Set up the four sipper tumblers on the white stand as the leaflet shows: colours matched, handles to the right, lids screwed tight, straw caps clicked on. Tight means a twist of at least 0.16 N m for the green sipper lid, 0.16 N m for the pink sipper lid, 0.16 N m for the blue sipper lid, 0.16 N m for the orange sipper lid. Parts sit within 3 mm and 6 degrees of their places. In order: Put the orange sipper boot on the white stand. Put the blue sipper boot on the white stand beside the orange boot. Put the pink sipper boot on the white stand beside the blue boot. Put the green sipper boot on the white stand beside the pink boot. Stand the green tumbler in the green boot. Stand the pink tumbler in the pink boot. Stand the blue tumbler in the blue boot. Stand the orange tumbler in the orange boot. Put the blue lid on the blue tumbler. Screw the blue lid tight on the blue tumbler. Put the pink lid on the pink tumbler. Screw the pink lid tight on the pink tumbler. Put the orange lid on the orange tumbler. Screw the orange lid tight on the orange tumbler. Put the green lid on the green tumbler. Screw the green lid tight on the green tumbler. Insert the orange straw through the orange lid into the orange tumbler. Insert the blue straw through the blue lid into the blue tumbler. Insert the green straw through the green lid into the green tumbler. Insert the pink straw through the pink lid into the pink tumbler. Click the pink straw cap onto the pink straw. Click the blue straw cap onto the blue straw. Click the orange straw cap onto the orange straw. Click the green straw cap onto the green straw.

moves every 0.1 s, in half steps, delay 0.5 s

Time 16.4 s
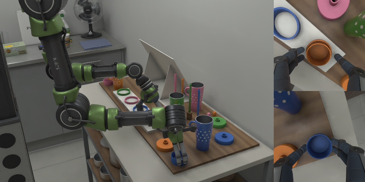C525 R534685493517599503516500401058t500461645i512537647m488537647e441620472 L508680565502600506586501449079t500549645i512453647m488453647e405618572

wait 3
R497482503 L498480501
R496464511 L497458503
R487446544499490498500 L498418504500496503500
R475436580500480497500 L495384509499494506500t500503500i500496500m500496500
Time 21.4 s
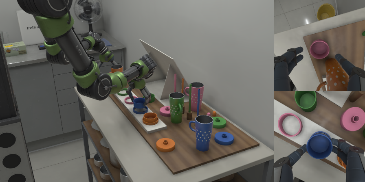C525 R495675592509598515586500448058t500462645i512536647m488537647e455611504 L446676688500600500600500507086t500552645i512449647m488449647e399613606

R501528494
R499526496
R499522496
hold
R500506497
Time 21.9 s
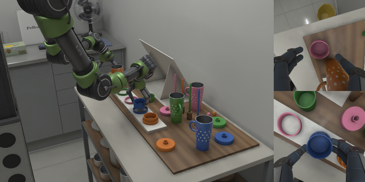C525 R495676592509599515586500449058t500462645i512536647m488537647e455611504 L446676688500600500600500507086t500552645i512449647m488449647e399613606

hold
hold
R497500497
hold
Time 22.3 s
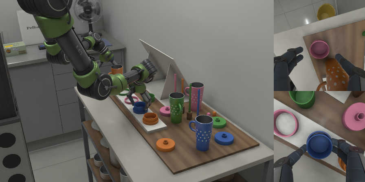C525 R496680591509599515586500448058t500462645i512536647m488537647e456611505 L446676688500600500600500507086t500552645i512449647m488449647e399613606

Rt500505499i500495499m500495499 L500502497
Rt500499500i500499500m500499500 L500510497
R497498497t500499500i500502500m500502500 L500522497t500495500i500505500m500505500
Rt500498500i500503500m500503500 L500538497
Rt500497500i500504500m500504500 L499542496t500495500m500505500
Rt500492500i500508500m500508500 L499538496t500495500i500505500m500505500
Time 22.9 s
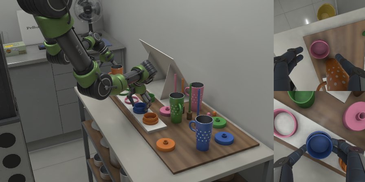C525 R496681591509598515586500448058t500462645i512536647m488537647e456611505 L446676688500600500600500507086t500552645i512449647m488449647e399613606

Rt500492500i500509500m500508500 L499526496t500495500i500505500m500505500
R500498497m500506500 Lt500495500i500505500m500505500
Rt500498500 L500504497t500495500i500505500m500505500
L500500497t500495500i500505500m500505500
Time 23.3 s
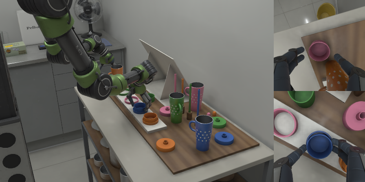C525 R495681591509599515586500448063t500459645i512539647m488539647e456611505 L446680688500600500600500507078t500548645i512453647m488453647e399613606

Lt500495500i500505500m500505500
Lt500495500i500505500m500505500
Lt500498500i500501500m500501500
Lt500494499i500504499m500504499
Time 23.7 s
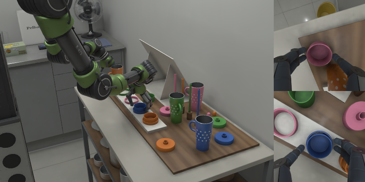C525 R496681591509599515586500448079t500451645i512547647m488547647e456611505 L446685688500600500600500507066t500542645i512458647m488458647e400613607

Lt500489498i500508499m500508499
Lt500488498i500509499m500509499
R499494498 L499494498i500510499m500510499
R499480498 L499482498
R502460493 L497462497
R513432471 L499428496505502496500
R530410442 L499396493511504494500
R547408407 L499368486520508489500
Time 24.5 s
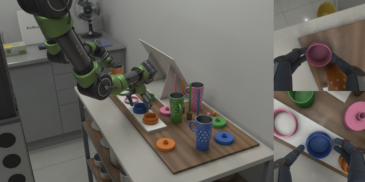C525 R496681591509599515586500448080t500451645i512548647m488547647e456611505 L447685688500600500600500507058t500537645i512462647m488462646e400613607

R561420380 L498352478530512486500
R570436368 L501348463534514485500
R570452368 L504352448536516484500
R556476395 L512370420533520483500
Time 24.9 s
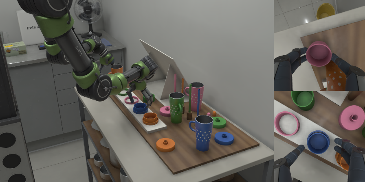C525 R497674590509598515586500449080t500451645i512548647m488547647e455612503 L447678688501600502600499506058t500537645i512462647m488462646e399613606

R539496424 L520394395530522483500
R520506458 L534430374526526484500
L543462361517528486500
L555492356508530491500
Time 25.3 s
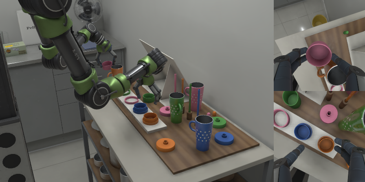C525 R507661571509598516586500448080t500451645i512548647m488547647e455614495 L447654685509598518600491499058t500537645i512462647m488463646e396616597

L562514358502532496500
L567534364493534504500
L574548372486536509500
L578562381483536517500
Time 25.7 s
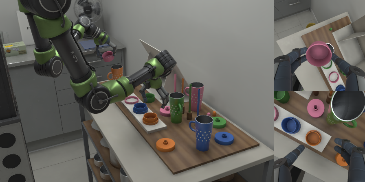C525 R513659559509598515586500449080t500451645i512548647m488548647e455615490 L451638668521592532597483484058t500537645i512462647m488463646e391619581

L580574390479538522500
L582588401477538529500
L578600412478536533500
L568610431480534535500
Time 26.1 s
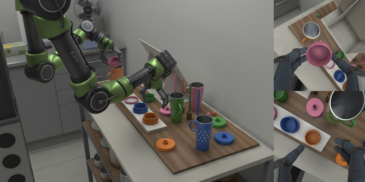C525 R513660559509599515586500448080t500451645i512548647m488548647e455615489 L462640645528592528593482467058t500537645i512462647m488463646e384620568

L553612448483530532500
L533594471486524524500
L517570483490516516500
L505540493
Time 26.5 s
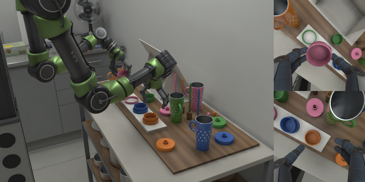C525 R514660559509599515586500448080t500451645i512548647m488548647e455615490 L475653627519597513586490449058t500537645i512462647m488463646e386620572

L499518496498504504500
hold
hold
hold
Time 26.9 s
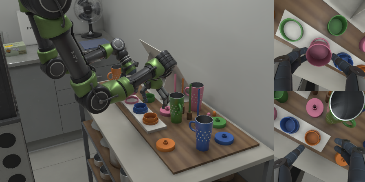C525 R514660559509599515586500448080t500451645i512548647m488548647e455615489 L484671619502600502577499436058t500537645i512462647m488463646e397619579

hold
hold
R499498498
L498500501
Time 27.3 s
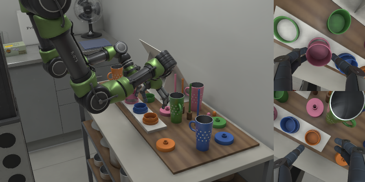C525 R513660559509599515586500448080t500451645i512548647m488548647e455616489 L484674619500600500575500434058t500537645i512462647m488463646e399619581

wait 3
L497508500
L497516500
L497526500
L499528498
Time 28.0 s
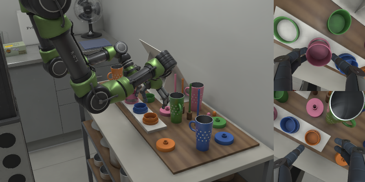C525 R514660559509599515586500448080t500451645i512548647m488548647e455615489 L484675619500600500575500434058t500537645i512462647m488463646e399619581

L499526498
L499522498
hold
L499506498
hold
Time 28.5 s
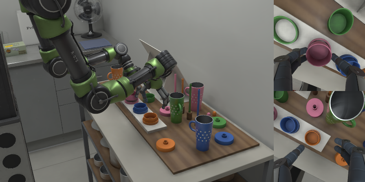C525 R514660559509599515586500448080t500451645i512548647m488548647e455615489 L484677619500600500575500434058t500537645i512462647m488463646e400619581

hold
Lt500494500i500505500m500505500
L499498498t500501500i500501500m500501500
Lt500501500i500499500m500499500
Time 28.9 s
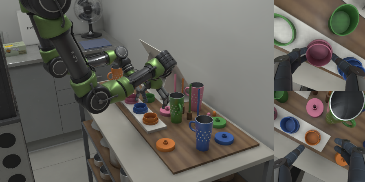C525 R514660559509599515586500448080t500451645i512548647m488548647e455615489 L484681619500600500575500434058t500537645i512462647m488463646e400619581

L499496498t500502500i500497500m500497500
L499486498t500503500i500496500m500496500
L499470498500500497500t500509500i500492500m500492500
L503442500509502485500t500509500i500493500m500492500
L513424503517506473500t500503500i500498500m500497500
L544444516525508467500t500506500i500495500m500494500
L577478527524510470500
L600514534515510487500t500504500m500496500
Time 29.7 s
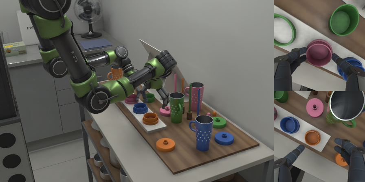C525 R514660559509599515586500448080t500451645i512548647m488548647e455615489 L484681619500600500575500434064t500540645i512459647m488460647e400619581

L606530534505510506500
L587530527499506514500
L561520517
L531508506
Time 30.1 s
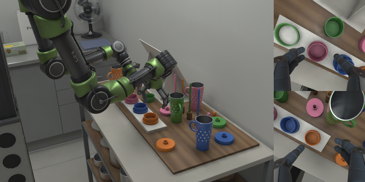C525 R514660559509599515586500448080t500451645i512548647m488548647e455615489 L487671620511599507574497432078t500548645i512453647m488453647e396619579

hold
hold
hold
hold
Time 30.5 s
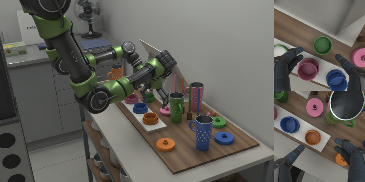C525 R514660559509599515586500448080t500451645i512548647m488548647e455615490 L503675626514598512570499428085t500552645i512450647m488449647e410616586

hold
hold
L499508498
L497516497t500496500i500504500m500504500
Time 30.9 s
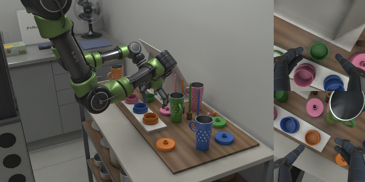C525 R513660559509599515586500448080t500451645i512548647m488548647e455616489 L507676627512599512570500428085t500552645i512450647m488449647e414615589

L497532497t500495500m500505500
L499542498t500495500i500505500
L499542498t500495500i500505500m500505500
L500534500t500495500i500505500m500505500
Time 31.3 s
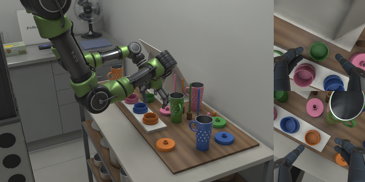C525 R514660559509599515586500448080t500451645i512548647m488547647e455615489 L507676627512599512570500428085t500552645i512450647m488449647e414615589

L499520498t500495500i500505500m500505500
L499510498t500495500i500505500m500505500
Lt500495500i500505500m500505500
Lt500495500i500505500m500505500
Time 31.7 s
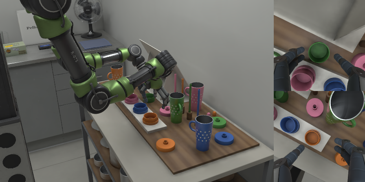C525 R513659559509599515586500448080t500451645i512548647m488548647e455616489 L507680627512599512570500428077t500547645i512453647m488453647e414614589

Lt500495500i500505500m500505500
Lt500499500i500501500m500501500
Lt500496499i500503499m500503499
Lt500491499i500506499m500506499
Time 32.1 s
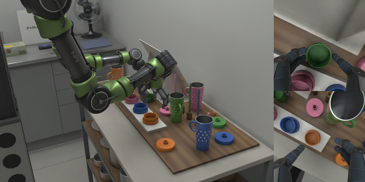C525 R514660559509599515586500448080t500451645i512548647m488548647e455615489 L508685627512599512570500428066t500542645i512459647m488459647e415614589

Lt500488498i500509499m500509499
hold
R504492499t500494500i500506500m500507500 L496490498t500488498i500510499m500510499
R511480501503504497500 L493474501
R535462508511514491500m500505500 L475454513502502499500
R563442520523530481500 L445436537502504496500
R590434534534532475500 L412434560502506496500
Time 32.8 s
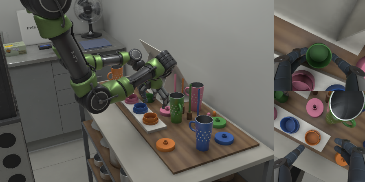C525 R514660559509599515586500448080t500451645i512548647m488548647e455616489 L508685627512599512570500428058t500537645i512463646m488462646e415614589

R605440549540518473500 L383442575502502496500
R598464549535500474500 L370462578502496499500
R579492539526488481500 L364484571500486503500
R550508523515488487500 L379504551498482504500
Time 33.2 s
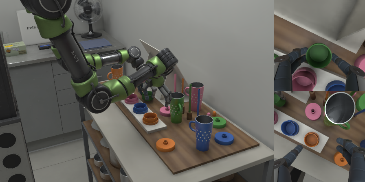C525 R517656560512598517583499445091t500446645i512553647m488554647e456615490 L506681628513598512569500428058t500537645i512463647m488462646e414615589

R526510510508492494500 L406516531498484504500
R508504501 L441518513498488504500
R500500497502498499500
L487506497
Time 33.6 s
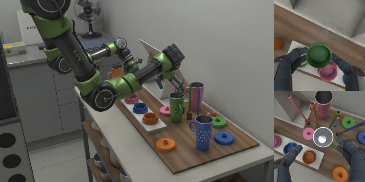C525 R534647568528590535578500437091t500445645i512554647m488554647e460614490 L487672640515598513569499428058t500537645i512463647m488462646e404617588

hold
L499500498501500502500
L499498498
hold
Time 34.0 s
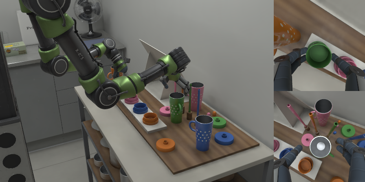C525 R539649570529587540581500441091t500445645i512554647m488554647e464612492 L473674646512598513575499434058t500537645i512463647m488462646e397619584

L499498498
L499506498
L500516500
L500524500
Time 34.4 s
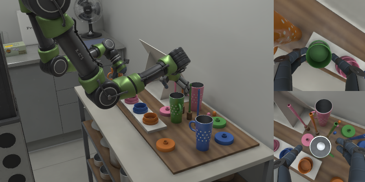C525 R539649570529587540581500441091t500445645i512554647m488554647e464612492 L472675646511599513576500435058t500537645i512463647m488462646e396619584

L500528500
L499528498
L499522498
L497514497
hold
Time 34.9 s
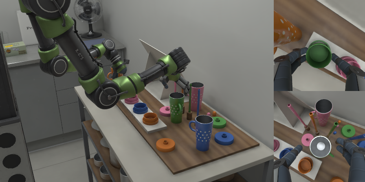C525 R539649570529587540581500441091t500445645i512554647m488554647e464612492 L472676646511599513576500434058t500537645i512463647m488462646e397619584

hold
hold
L499500498
hold
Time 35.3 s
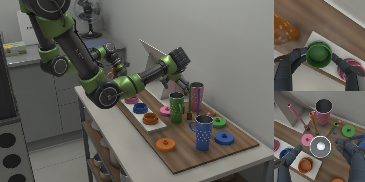C525 R539649570529587540581500441091t500445645i512554647m488554647e464612492 L472680646511599513576500434057t500537645i512463646m488462646e397619584

R497504497 Lt500494499i500505499m500505499
R499512498 Lt500501500i500501500m500501500
R499528498t500506500i500496500m500496500 L499498498t500501500i500498500m500499500
R499542498 Lt500502500i500497500m500497500
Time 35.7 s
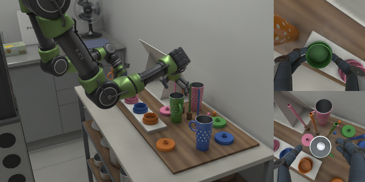C525 R539649570529587540581500441091t500445645i512554647m488554647e464612492 L472681646511599513576500435058t500537645i512463647m488462646e397619584

R499548498t500506500i500495500m500496500 Lt500503500i500496500m500496500
R500542497t500506500i500495500m500496500 Lt500509500i500493500m500492500
R500530497t500505500i500495500m500496500 Lt500509500i500492500
R497516497t500505500i500495500m500496500
R497506497t500505500i500495500m500496500
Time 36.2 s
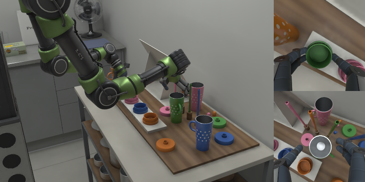C525 R539652570529587540581500441087t500448645i512552647m488552647e464612492 L472681646511599513576500435061t500539645i512461647m488461646e397619584

Rt500505500i500495500m500496500
R499500498t500501500i500495500m500496500
Rt500499500i500500499m500495500
Rm500495500
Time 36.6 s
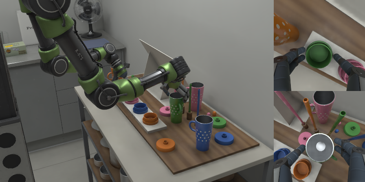C525 R539659570529587540581500441075t500455645i512546647m488547647e463613491 L472681646511599513576500435076t500547645i512454647m488454646e397619584

Rt500501500i500499500m500500499
Rt500510499i500493500m500495499
Rt500519497i500486499m500488499
Rt500524495i500482498m500483498
Rt500522496m500482498
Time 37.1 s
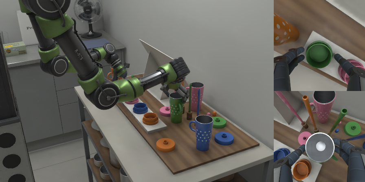C525 R539659570529587540581500441068t500457645i512542646m488542647e463613491 L472681646511599513576500435079t500549645i512452647m488453646e397619584

R499496498t500523495i500480497m500480497 L499496498
R499484498 L499482498
R494468502t500522496 L502460499500498500500
R473446524500494500500 L517428499503488495500
R448434550500486500500 L538400499507476489500
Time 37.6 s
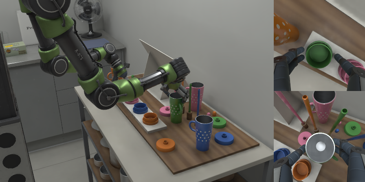C525 R539659570529587540581500441064t500460645i512541646m488542646e463613491 L472681646511599513576500435079t500549645i512452647m488453646e397619584

R423430576500476500500 L568386507510462484500
R408438593500470500500 L590384522511450478500
R402448604500466500500 L601392544511450475500
R400460608500466500500 L598404569509456477500
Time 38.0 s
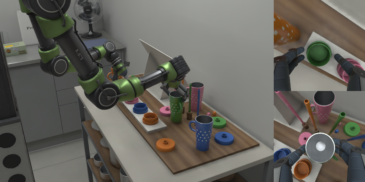C525 R539657571529587540581500441064t500461645i512541646m488542646e463613491 L472678646511599513576500435079t500549645i512452647m488453646e397619584

R398468612501468502500 L568430602507474486500
R397476614501474502500 L529458626503494497500
R395482615503480500500 L476494634500516510500
R394488613502486499500 L434522627496534517500
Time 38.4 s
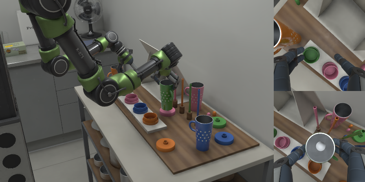C525 R526646583524587544588500453064t500460645i512541646m488542646e462612496 L484660649516596521588496453079t500549645i512452647m488453646e398619584

R394492613500494500500 L406544609491548520500
R394496613500502500500 L398550587487552521500
R394500613501508502500 L413544558487544516500
R395504612503512500500 L436532535490530510500
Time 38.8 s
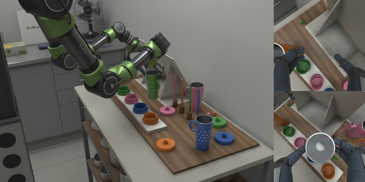C525 R510641603516587547595500468064t500460645i512541646m488542646e462609505 L495649666518595527593492465079t500549645i512452647m488453646e408615593

R399506607503516500500 L462518513495518507500
R405508596502516499500 L481506502498508504500
R426510574500512500500
R447510549501508502500
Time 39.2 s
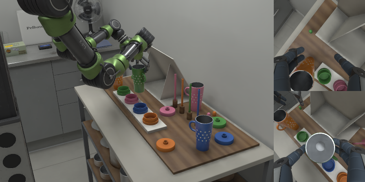C525 R492641622515587547596500471064t500460645i512541646m488542646e459605515 L480657684513598518582499443079t500549645i512452647m488453646e411609609

R472508526
hold
R497500500502502499500
hold
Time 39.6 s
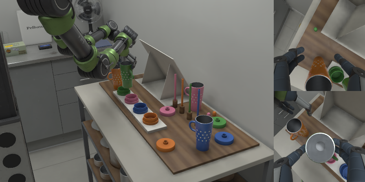C525 R476643641518587546593500463064t500460645i512541646m488542646e453601526 L474660687511598513576500434079t500549645i512452647m488453646e411606615

hold
hold
hold
hold
